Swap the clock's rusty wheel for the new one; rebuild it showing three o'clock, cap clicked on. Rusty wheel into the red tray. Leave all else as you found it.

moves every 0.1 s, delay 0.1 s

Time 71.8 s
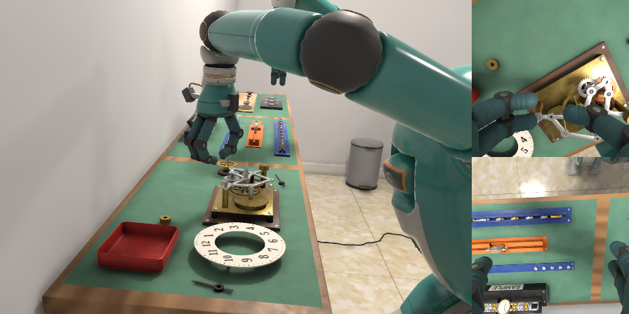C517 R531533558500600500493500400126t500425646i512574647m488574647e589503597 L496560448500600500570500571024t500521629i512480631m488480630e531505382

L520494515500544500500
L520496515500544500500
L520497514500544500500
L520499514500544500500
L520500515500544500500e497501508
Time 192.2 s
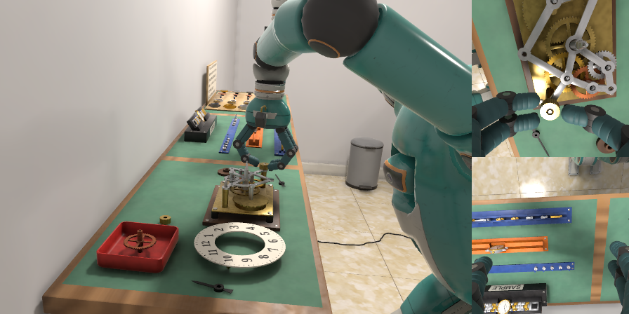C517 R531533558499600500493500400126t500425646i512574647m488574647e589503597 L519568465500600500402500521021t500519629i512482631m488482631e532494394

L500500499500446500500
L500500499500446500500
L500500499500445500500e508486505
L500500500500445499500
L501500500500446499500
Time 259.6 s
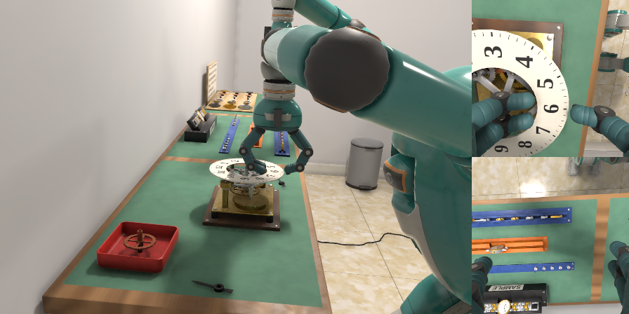C517 R531533558500600500493500400126t500425646i512574647m488574647e589503597 L522566450501600500600499491036t500529630i512476631m488475631e531509377

hold
hold
hold
L500497500
L500493500
L500488500
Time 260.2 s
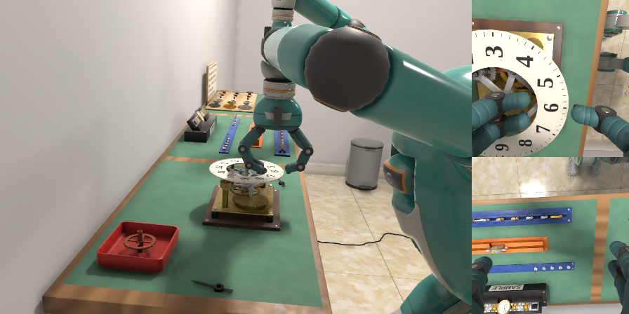C517 R531533558500600500493500400126t500425646i512574647m488574647e589503597 L522565450501600500600499491040t500529630i512472631m488472631e532509377

L499485498500499500500
L496487489500494500500e508492490
L492492476500487500500e513494480
L487498461500479501500e519500468
L483505450500473501500e524505462
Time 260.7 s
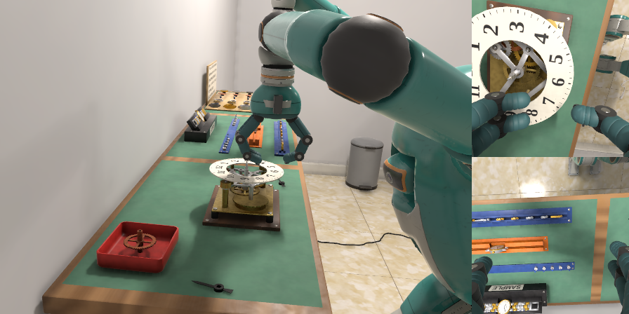C517 R531533558499600500493500400126t500425646i512574647m488574647e589503597 L520559443501600500600499505040t500529630i512472631m488472631e535506372

L481510443499470501500e527508461
L480512442499469501500e528510463
L481514443499469501500e527509469
L481515444499469501500e526508474
L481517444498469501500e524507478
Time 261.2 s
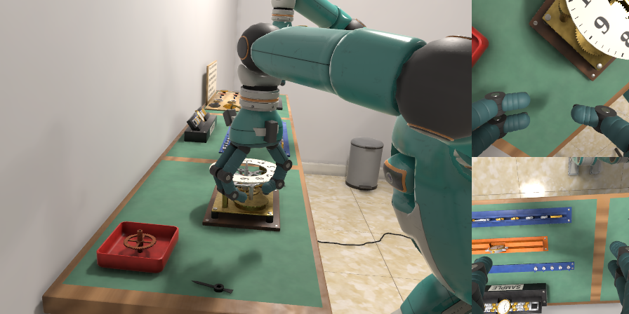C517 R531533558499600500493500400126t500425646i512574647m488574647e589503597 L509565412499600500581501559040t500529630i512472631m488472631e550510352

L481519444498470501500
L482520448499473501500
L485521455499476501500
L490518469499483501500
L494514482499490501500
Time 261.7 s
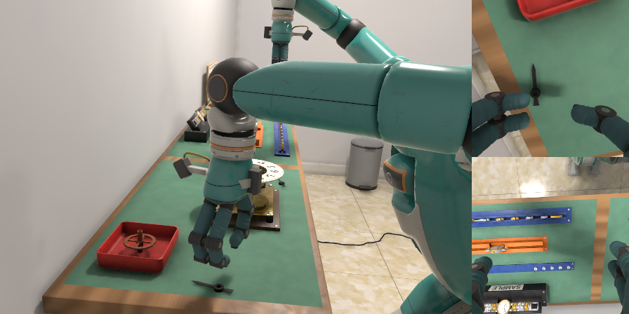C517 R531533558499600500493500400126t500425646i512574647m488574647e589503597 L500576385499600498541503591040t500529630i512472631m488472631e560514343

L498508493499496500500
L499503499
hold
L500500500
Lt500493500i500504500m500504500
L500502500i500505500m500505500
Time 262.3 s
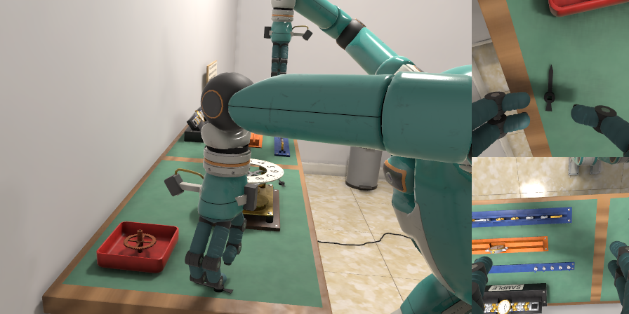C517 R531533558500600500493500400126t500425646i512574647m488574647e589503597 L499579382499600497536503593040t500529630i512472631m488472631e561515342

L500504500i500505500m500505500
L500506500i500505500m500505500
L500508500t500499500i500505500m500505500
L501509500t500499500i500504500m500504500
L501509500500501500500t500497500
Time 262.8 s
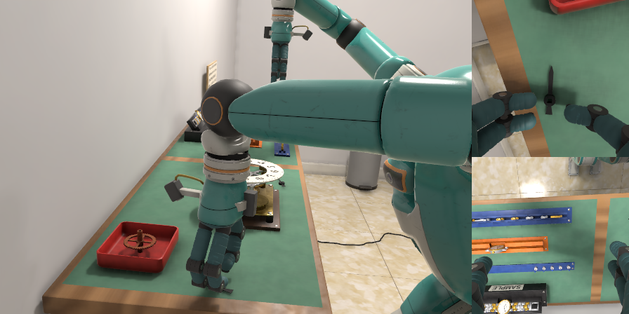C517 R531533558500600500493500400126t500425646i512574647m488574647e589503597 L499581382499600497536504593026t500522630i512479631m488479631e561516342

L500507500t500499498i500502499m500502499
L500506501t500492496i500507497m500507497
L500504500t500499499i500502499m500502499
L500503500t500494498i500505498m500505498
L500503500t500502502i500497502m500497502
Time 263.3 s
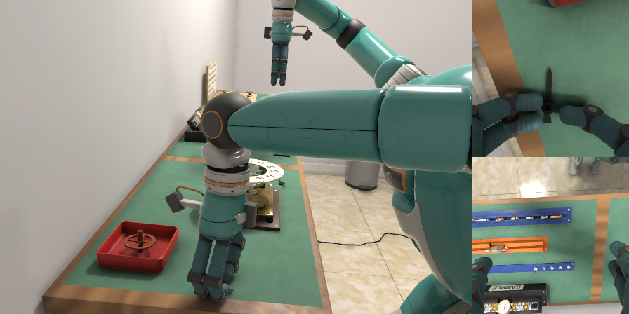C517 R531533558500600500493500400126t500425646i512574647m488574647e589503597 L499585382499600497537503593015t500517627i512485629m488485629e560517342

L500503500
hold
Lt500504502i500497501
Lm500498501
Lm500498501
Lt500497502i500503501m500503501
Lt500496502i500504501m500504501
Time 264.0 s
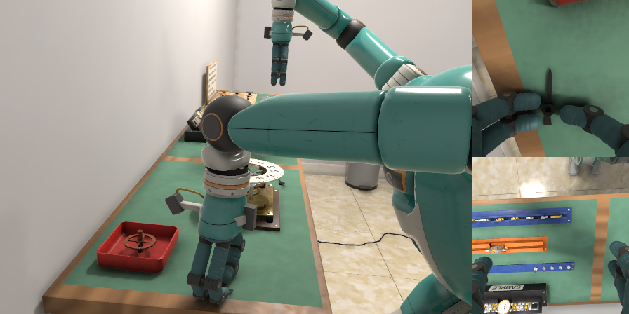C517 R531533558499600500493500400126t500425646i512574647m488574647e589503597 L499586382499600497537503593018t500518628i512483630m488483630e560517342

Lt500496501i500505500m500505500
Lt500497501i500505500m500505500
Lt500497501i500505500m500505500
Li500505500m500505500
Lt500497500i500505500m500505500
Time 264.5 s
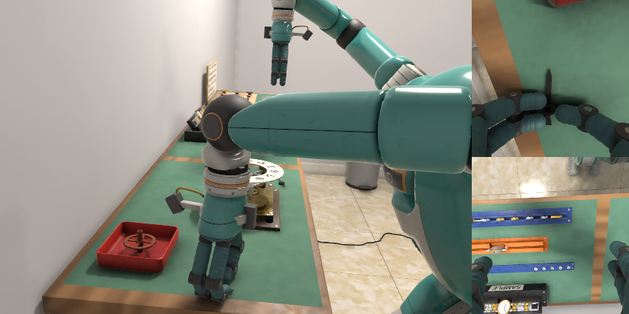C517 R531533558499600500493500400126t500425646i512574647m488574647e589503597 L499586382499600497537503593007t500513629i512489631m488489631e560517342

Lt500501499i500501499m500501499
Lt500499498i500502498m500501498
Lt500498498
Lt500497499m500502499
L500498500i500502500
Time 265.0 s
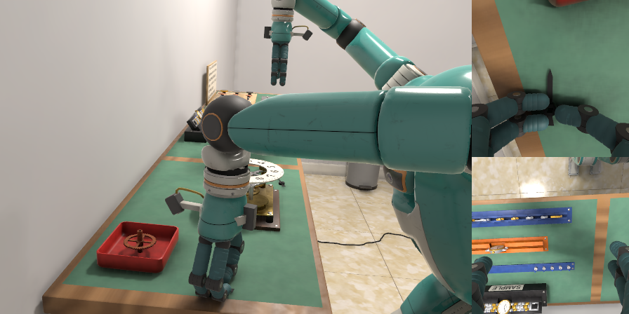C517 R531533558500600500493500400126t500425646i512574647m488574647e589503597 L499586382499600497537503593005t500513628i512491630m488491630e560517342

L500494501m500501500
L501487510500505500500m500501500
L503482522500511500500m500502500
L505477535500518500500i500503499e489490510
L506474545500524500500t500498500
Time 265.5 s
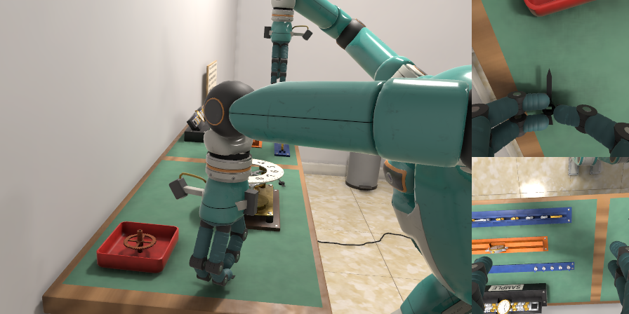C517 R531533558500600500493500400126t500425646i512574647m488574647e589503597 L500581387499600497544504590004t500512628i512491631m488491630e559516343

L508473551500527500500m500502499
L508474553500528500500t500497499
L508474554500529500500m500503499
L508476555500529500500
L508478555500528500500e475488533
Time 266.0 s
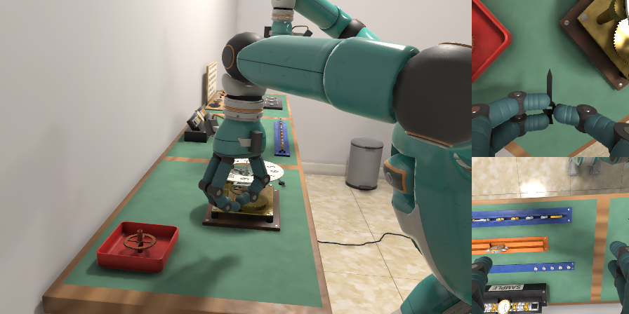C517 R531533558500600500493500400126t500425646i512574647m488574647e589503597 L504566414497600497582504557003t500512629i512491631m488492631e547511354

L509480555500528500500e476487536
L509482555501529500500e477491538
L508487552501528500500e480493537
L506497542500522500500
L504505529500515500500
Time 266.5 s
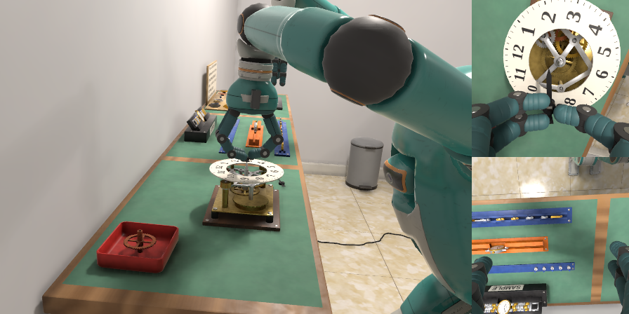C517 R531533558500600500493500400126t500425646i512574647m488574647e589503597 L508556444495600499600505505003t500512629i512491631m488492631e534505374

L502510514501508500500
L500509504
L500505500
L500502500
hold
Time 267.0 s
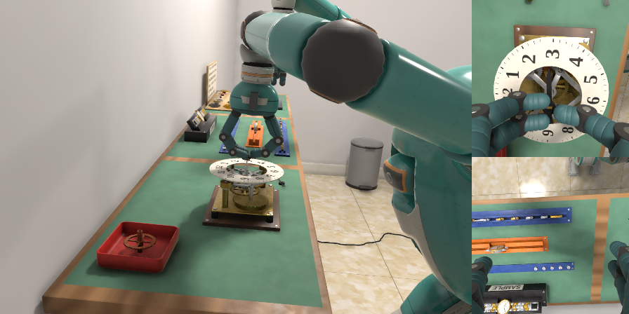C517 R531533558500600500493500400126t500425646i512574647m488574647e589503597 L509559452495600500599505491003t500512629i512491631m488492631e531507380

hold
L499501499499504498500
L499503499499507495500
L499506500499505496500
L499508500
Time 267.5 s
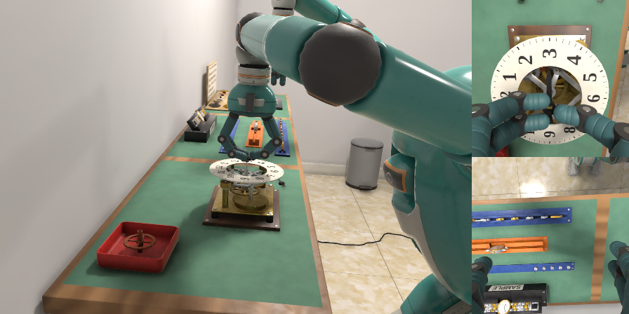C517 R531533558500600500493500400126t500425646i512574647m488574647e589503597 L509560452500600499599500485003t500512629i512491631m488492631e530508380

L500508500
L500507500
L500506500
L500506500
hold
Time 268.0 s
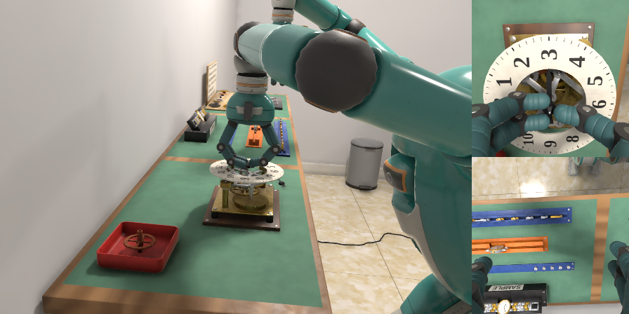C517 R531533558500600500493500400126t500425646i512574647m488574647e589503597 L509564452500600499599500484003t500512629i512491631m488492631e529510380

hold
Lt500498499m500502499
Lt500499500i500501500m500501500
Lt500501500i500499500m500499500
Lt500502500i500498500m500498500
Lt500504500i500496500m500496500
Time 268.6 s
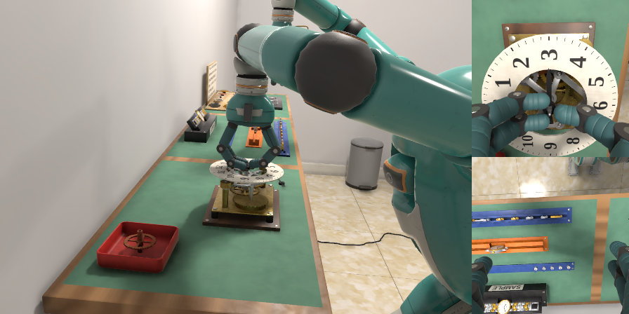C517 R531533558500600500493500400126t500425646i512574647m488574647e589503597 L509564452500600499599500484003t500512629i512491631m488492631e529510380

Lt500505500i500495500m500495500
Lt500505500i500492500m500491500
Lm500493500
Li500496500
hold
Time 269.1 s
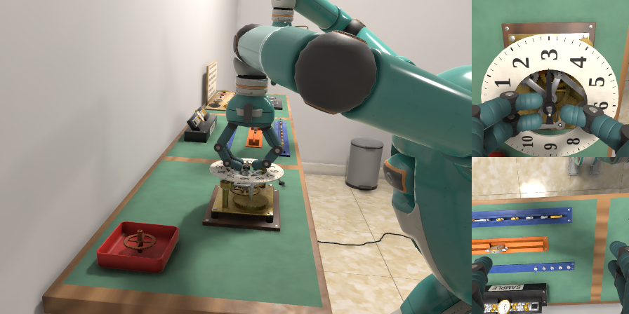C517 R531533558500600500493500400126t500425646i512574647m488574647e589503597 L509565452500600499599500484018t500518629i512483631m488484631e529510380

hold
L500497500
L500494500
L500489500
L501486501
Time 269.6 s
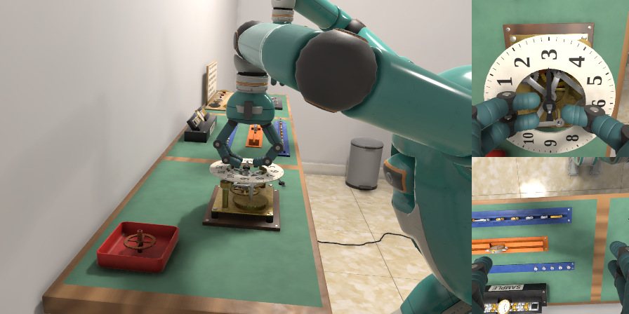C517 R531533558500600500493500400126t500425646i512574647m488574647e589503597 L509563452500600499599500484020t500519629i512482631m488482631e529510380

L507485511500497500500e501488509
L515488524500494501500
L523497538500492501500
L530507548501490501500
L532516551501489501500
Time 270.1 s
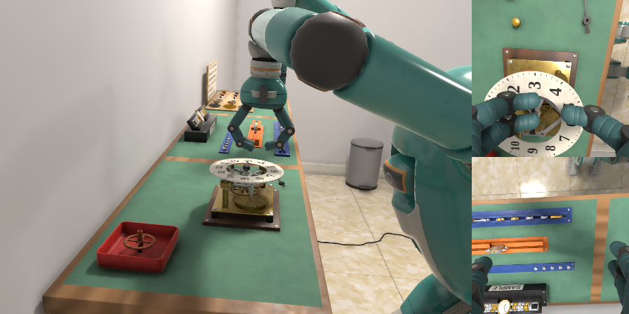C517 R531533558500600500493500400126t500425646i512574647m488574647e589503597 L517558464499600499600501494020t500519629i512482631m488482631e528505389

L531524549501489501500e494498546
L525532541500491501500e495503540
L520535531500493501500
L512532518501496500500
L505523507501498500500
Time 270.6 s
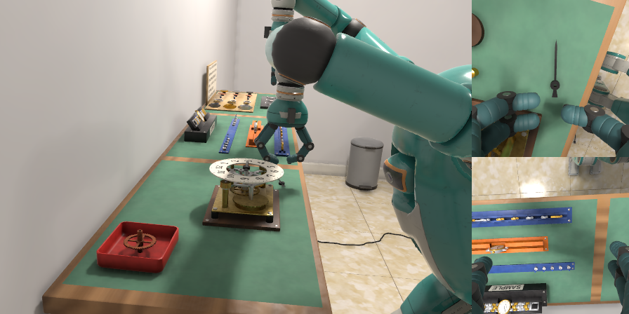C517 R531533558500600500493500400126t500425646i512574647m488574647e589503597 L531574486496600499599504511020t500519629i512482631m488482631e525506412

L501512501
L500504500
L500500500
hold
L500500500
L500506500
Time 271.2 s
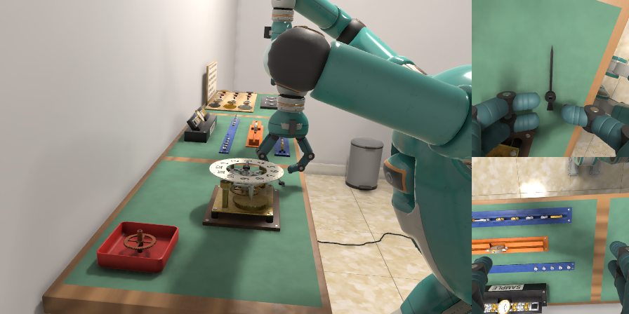C517 R531533558500600500493500400126t500425646i512574647m488574647e589503597 L531578487496600499599504512020t500519629i512482631m488482631e524510414

L501512500500499500500
L501514500
L500514500500499500500
L500511500
L500507500
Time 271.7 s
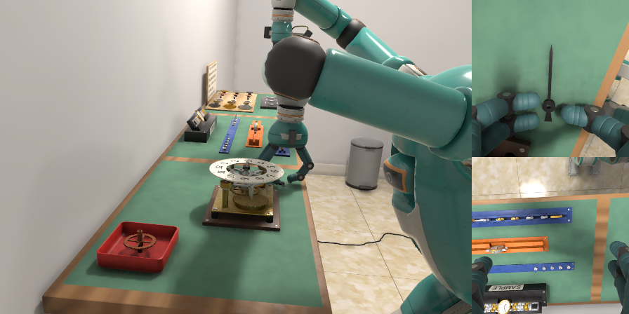C517 R531533558500600500493500400126t500425646i512574647m488574647e589503597 L531585487497600499599504514020t500519629i512482631m488482631e523513415

hold
hold
Lt500496501i500505500m500504500
Lt500495501m500505500
Li500505500m500505500
Lt500497500i500505500m500505500
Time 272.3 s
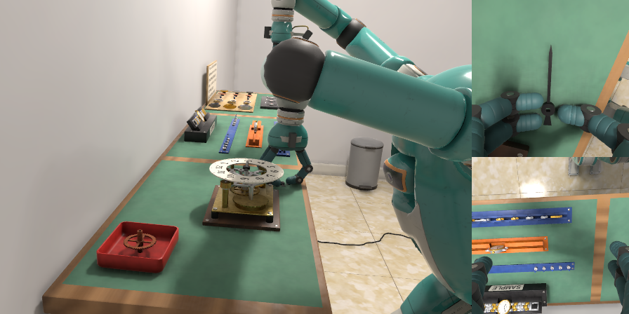C517 R531533558499600500493500400126t500425646i512574647m488574647e589503597 L532585487496600499599504514013t500515629i512486631m488485631e523514415

Lt500497500i500505500m500505500
Li500505500m500505500
Lt500497501i500505500m500505500
Lt500501500i500501500m500501500
Lt500499498i500501498m500501498
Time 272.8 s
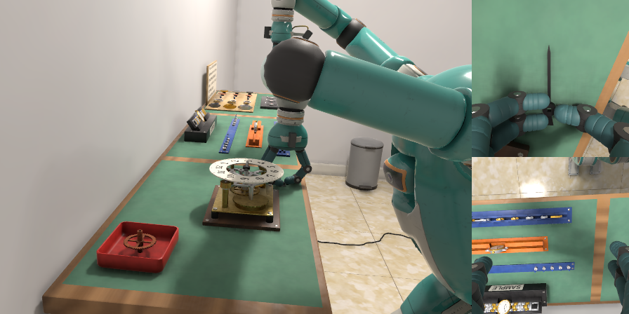C517 R531533558500600500493500400126t500425646i512574647m488574647e589503597 L531585487496600499599504514004t500512630i512491631m488491631e523514415

Lt500498497i500502498m500501498
Lt500496498m500502499
L500497500
L500492500
L499482499500499500500
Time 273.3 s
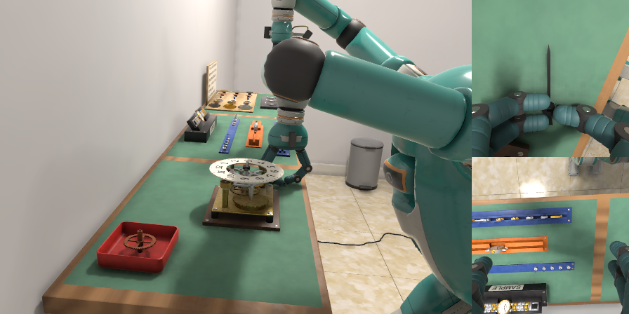C517 R531533558500600500493500400126t500425646i512574647m488574647e589503597 L532585487497600499599504514003t500511628i512492630m488491630e523514415

L497472497500496500500i500503499
L493463491500490500500e507478488
L489458484500482500500e509474481
L484459475500473500500e510476474
L480466468499465499500e510481470
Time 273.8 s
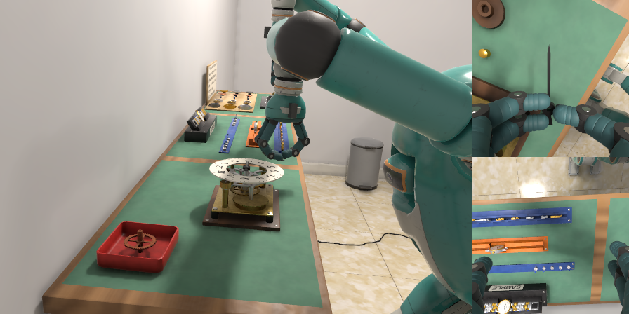C517 R531533558499600500493500400126t500425646i512574647m488574647e589503597 L528566482496600499594504534003t500511629i512492631m488491630e526504409

L476476463499459499500e510486468
L474483462499457500500e510490468
L474490461499457500500e510494469
L476496462499458499500e509497472
L480502467499464499500e507500477
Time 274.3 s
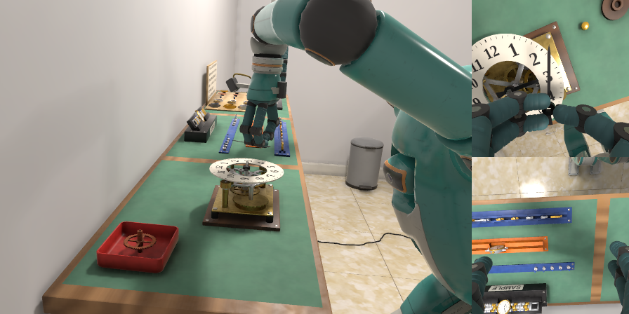C517 R531533558500600500493500400126t500425646i512574647m488574647e589503597 L515556461499600497542503591003t500511629i512492631m488491630e531497392

L484506476499473500500e505502482
L491509487500485500500e502503491
L497508496500495500500
L500505499
L500502500
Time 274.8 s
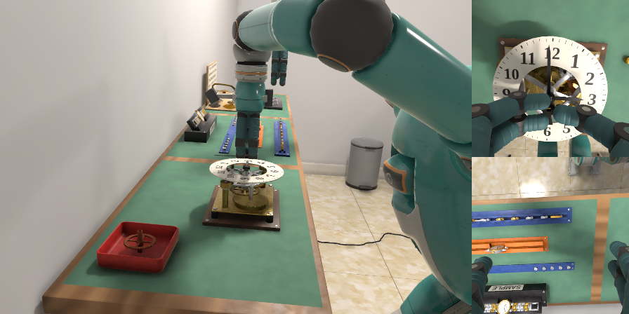C517 R531533558500600500493500400126t500425646i512574647m488574647e589503597 L509559452501600497509503600003t500511629i512492631m488491630e533498384

hold
hold
L500501501500502501500
L500503501500504502500
L500506501
L500508500
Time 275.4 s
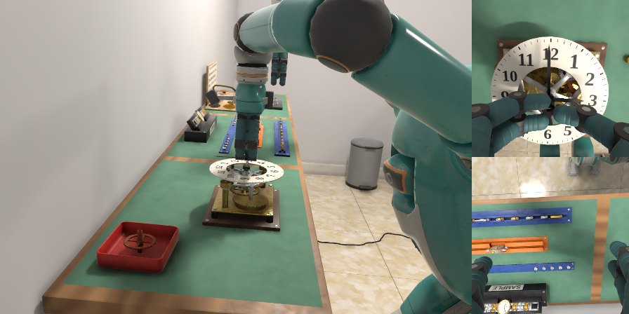C517 R531533558500600500493500400126t500425646i512574647m488574647e589503597 L509560452499600496512504599003t500511629i512492631m488491630e533498384

L500508500
L500506500
hold
hold
hold
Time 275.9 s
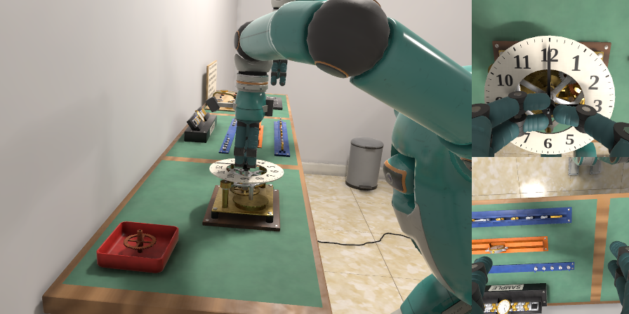C517 R531533558500600500493500400126t500425646i512574647m488574647e589503597 L509563452499600497513504599003t500511628i512492631m488491631e532500384

Lt500499500i500501499
Lt500501500i500501500m500501500
Lt500502500i500498500m500498500
Lt500503500i500497500m500497500
L500501500t500504500i500495500m500495500
